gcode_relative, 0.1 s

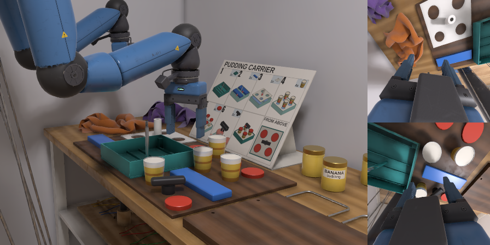R 449 -153 132, 0 1 -100, 53 -85 0, 72. L 489 307 212, 9 2 -100, -49 -87 -6, 73. Base. Camera -97 -1034 393, 51 83 -23, 85 -52 0

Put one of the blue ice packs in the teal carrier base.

T1 G91 G1 X-1.0 Y-8.0 Z-0.1 A-0.4 B0.1 C4.4 S72.0
T2 G91 G1 X-7.4 Y-4.4 Z-1.9 A0.2 B0.4 C-3.9 S73.0
